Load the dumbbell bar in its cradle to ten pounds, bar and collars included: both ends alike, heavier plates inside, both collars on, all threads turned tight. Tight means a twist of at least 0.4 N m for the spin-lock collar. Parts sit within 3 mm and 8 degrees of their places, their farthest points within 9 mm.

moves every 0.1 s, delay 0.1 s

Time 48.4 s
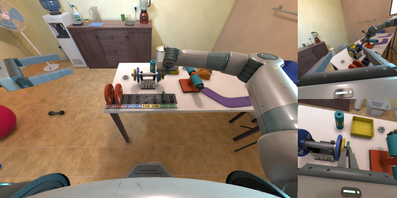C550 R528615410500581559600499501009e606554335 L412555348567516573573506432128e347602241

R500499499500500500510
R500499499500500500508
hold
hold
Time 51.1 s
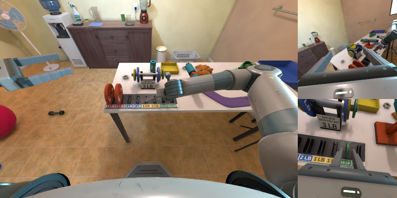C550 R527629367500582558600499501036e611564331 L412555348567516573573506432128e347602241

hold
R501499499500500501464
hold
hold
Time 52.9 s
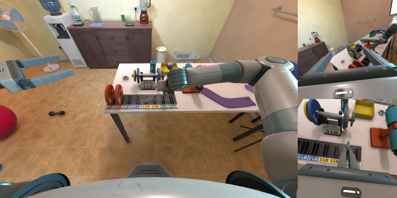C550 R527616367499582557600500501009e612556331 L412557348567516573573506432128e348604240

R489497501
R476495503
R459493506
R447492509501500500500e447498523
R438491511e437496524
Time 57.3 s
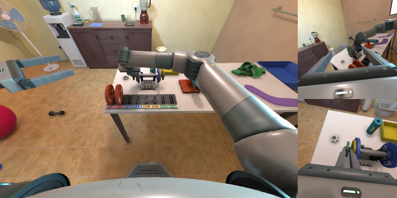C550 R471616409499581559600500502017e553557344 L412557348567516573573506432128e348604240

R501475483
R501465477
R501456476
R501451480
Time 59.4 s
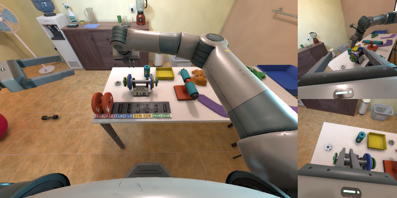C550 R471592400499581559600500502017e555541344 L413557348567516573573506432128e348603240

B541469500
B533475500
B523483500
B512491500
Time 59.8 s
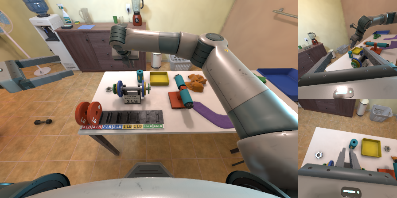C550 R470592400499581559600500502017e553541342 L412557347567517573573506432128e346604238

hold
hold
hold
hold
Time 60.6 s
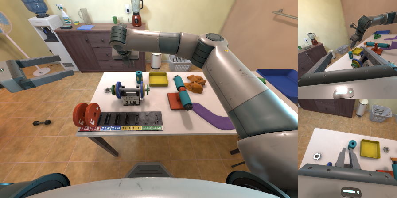C550 R471591400499581559600500502017e555541344 L412557348567516573573506432128e348604240

hold
hold
R503499500500499500540 L502501500500500501460
R511499503501496501540 L502510506498502503460
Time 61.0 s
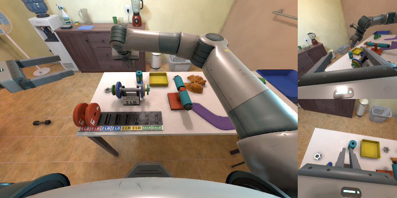C550 R471591400499581559600500502017e555541344 L412557348567516573573506432128e348604240

R522498507502493501540 L503521513496504505460
R537499513503488502521 L504535523493506509479
R549500518503484502500 L506547531491508512500
R557503522504481503500 L506556536490510514500
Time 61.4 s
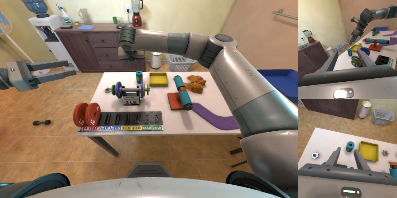C550 R480591404491579561599501513057e569543344 L414566354569526567568507427078e346599244

R561506524504480503500 L505561538489511515500
R562508525505480503500 L504563538488511516500e501485547
R562510525505480503500 L503564539488510516500
R562513526504481502500 L504564539488510516500
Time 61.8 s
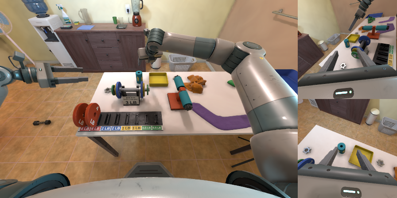C550 R499594412475576560594503535078e594548339 L414586367571545554557508418078e345594257

R562515527504482502500e558516476 L504563539488511516500
R561518526504482502500 L504563539488511517500
R561520524505483503500 L504562539488511517500
R561523521504483503500 L504562538488510517500
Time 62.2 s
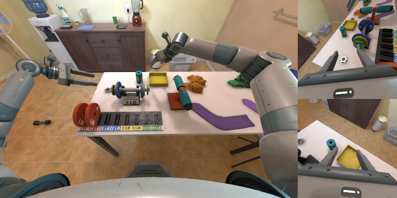C550 R518600421462573557585503553078e612554331 L415607380567563538545505411078e353596277

R561525518504483503500 L504560536488510516500
R560528515504483502500 L505557531490508513500
R559531512505484502500 L506551525493506511500
R559534509505484502500 L507542516496504507500
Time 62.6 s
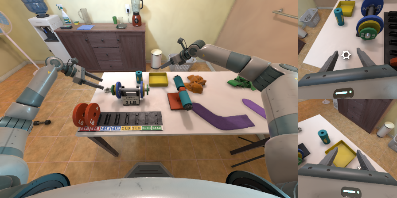C550 R534607426451570552575503566078e621559325 L416624390561575524536501407078e361596291

R558536506505484502500 L507531509
R555537504504484502500 L505519503
R551538503504485502500
R541538503504487502500
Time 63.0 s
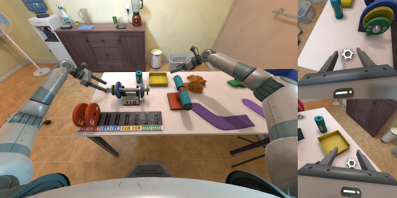C550 R553619428441567545562502579078e626569319 L418634393558579520533500406078e366598297

R530537503503490501500
R516533503
R506527503501497500500
R500517501
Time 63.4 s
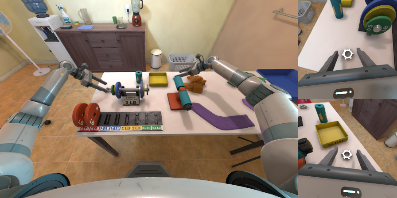C550 R562632430435564540553501585078e623580319 L418635393558579521534500406078e366599296

R499508500
hold
hold
hold
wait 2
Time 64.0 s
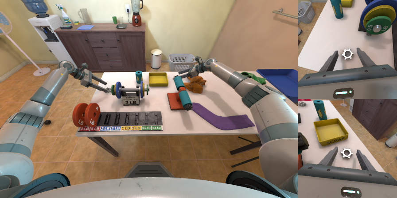C550 R562634430435564540553500585078e622581319 L418635393558579521534500406078e367599296

R499499499 L500498498
hold
hold
R499498499
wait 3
R498506500 L502506500
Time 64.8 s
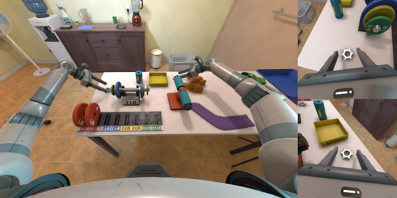C550 R561634430435564540553500585078e622581320 L418634393558579521534500406078e366599296

R496513501 L504513501
R495517502 L506517502
R495517502 L506517502
R496513501 L505513501
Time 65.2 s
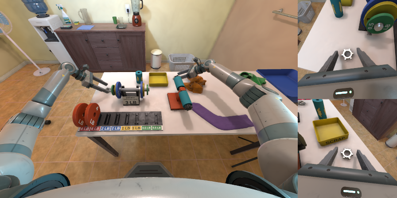C550 R560638431435564540553500585078e619583321 L419638394558579521534500406078e368601297

R497509500 L503510500
R498505500
L501503499
hold
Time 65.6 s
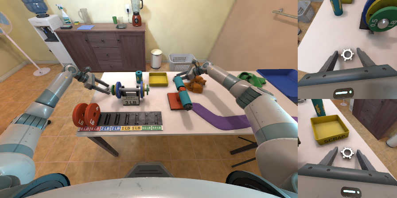C550 R559642431435564540553500585078e618585321 L420642394558579521534500406078e369602296

hold
R501499498500500500460 L500499499500499500460
R501499498500500500460 L500498499500499500460
R500499498500500500460 L500498499500500500460
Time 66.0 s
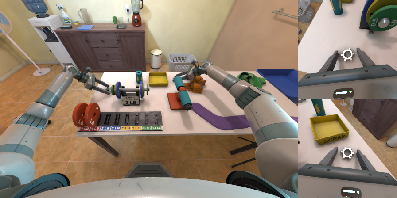C550 R559642431435564540553500585058e618585321 L420642394558579521534500406057e369602296

R500498499501500500490 L500498499500500500490
R500498499501500500490 L500498499500500500490
R500498499500500500490 L501498499500500500490
L500497498
R502492498 L499492498
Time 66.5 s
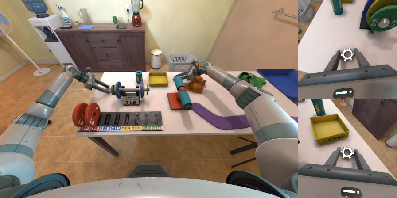C550 R559642431435564540553500585057e618585321 L420642394558579521534500406057e369602296

R503486497 L496486497
R505478496 L495479497
R506475495 L494476496e498493503
R506475495 L494476497
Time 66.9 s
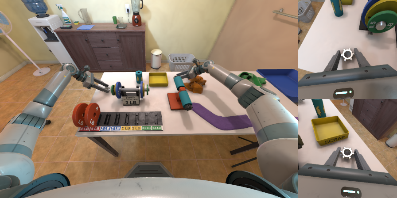C550 R560637431435564540553500585057e620582320 L419637393558579521534500406057e367600296

R505479495 L495479497
R503486496 L497485498
hold
hold
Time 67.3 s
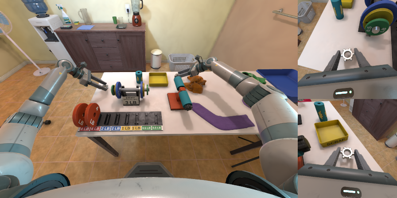C550 R561632430435564540553500585057e622580319 L417632393558579521534500406057e366598296

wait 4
R501498498
hold
hold
hold
R501491497498503501500 L500498499497497500500
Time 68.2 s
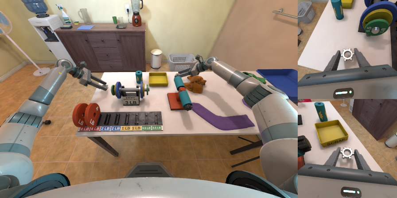C550 R562632430435564540553500585057e623580319 L417632393558579521534500406057e366598296

R501483495494507503500 L500498498494493499500
R496475492490511505500 L501497496489489498500
R488473488487513506500 L502496494486486497500
R480471485485515507500 L503495493484484497500
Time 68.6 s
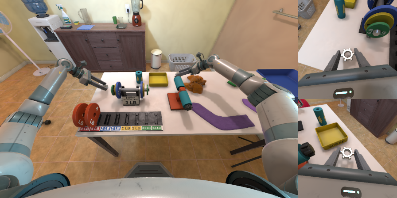C550 R561627428436565541559508580057e625577318 L417632392557580519541492409057e366598297

R475471484484516508500e506477502 L503495492483482496500
R471471482483517509500 L504495491482482496500
R470472481482517509500 L504494491482481496500
R470473481482517509500 L504494490482482496500
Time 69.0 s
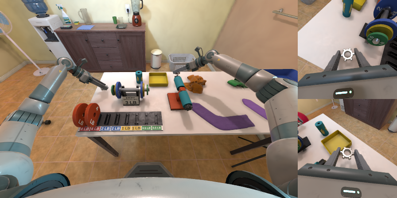C550 R552617423438567540572529563057e629568317 L419631390557581514559471424057e367596298

R470474481482517508500 L504494490482482496500
R470476481482517508500 L504494490481482496500
R471478481482517508500 L504494491481481497500
R473481481482517509500 L505495491481481497500
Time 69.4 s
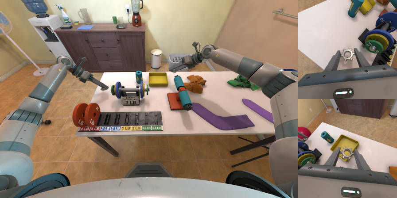C550 R543610417439570538579546541057e629561319 L420629387558581509571455446057e367596299

R475483481482518509500 L505494491482481497500
R477485480483518509500 L505494490482482496500
R479488480483517508500 L505494491482482496500
R481491480482517508500 L504494491482482496500
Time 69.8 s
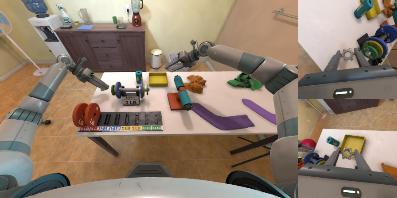C550 R536606412440571537580558518057e629558320 L421628385560580506577445468057e367595299

R483494480482517508500 L505494491481481496500
R485498480482518508500 L505494491481481496500e504503503
R487500480482518508500 L504494492482481496500
R487502479482517508500 L505494492482482496500
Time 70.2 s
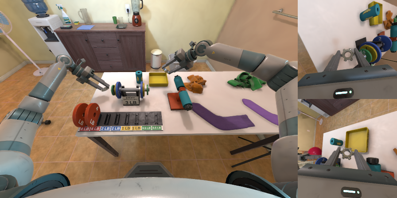C550 R530605406441573534575565490057e628554320 L423627382562578502578438497057e367595299

R487503478482517509500e498495502 L505494492482482496500
R487505477483517509500e498496502 L505494492481482496500
R486506477483518508500 L504494492481482497500
R486508475482517508500 L504493491481482497500
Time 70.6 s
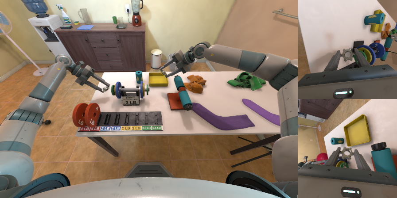C550 R526606400440574531564568464057e628553320 L424625380566575499573437526057e367596299

R485508474482517508500 L504493491482481497500
R484509473482517508500 L505494491482481496500
R483510472482517508500 L505494492482481496500
R482511471482518508500 L505494492481482496500
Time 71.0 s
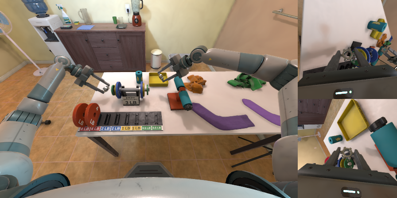C550 R521609392439574528549563440057e629552320 L425624378569573498562443553057e366596298

R481512470483518508500 L505493492482482496500
R481513470483517508500 L505493492482482496500
R481514470483517509500 L505493492482481496500
R481514471483517509500 L505493492481481496500
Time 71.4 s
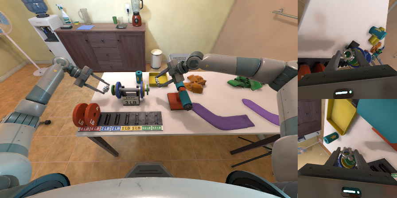C550 R515614383438574526530553421057e628553320 L427622376572569498547453575057e365597296

R482514473483516508500 L505494492481481496500
R484514478484515507500 L506494492482482496500
R486514483486513506500 L506494492482482496500
R489512489490510505500 L506495493482482496500e498505493
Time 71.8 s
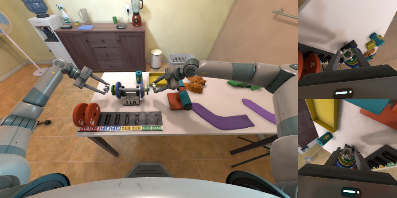C550 R509619375436573523509537407057e627558321 L429621373576566500525471592057e362597292

R492510494493507504500 L506497493482483496500
R496506496 L506500494484484496500
R499502498498502501500 L507503496486486497500
L507505497489489498500
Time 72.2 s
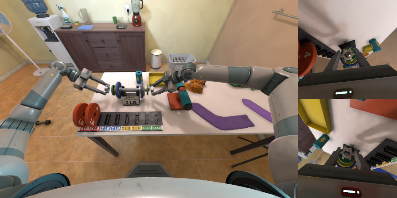C550 R506622373435573523502531405057e626560321 L431621372578563502507489599057e361599289

L506506498492491498500
L504505499495495499500
R500499499 L503503499497497499500
L501500499
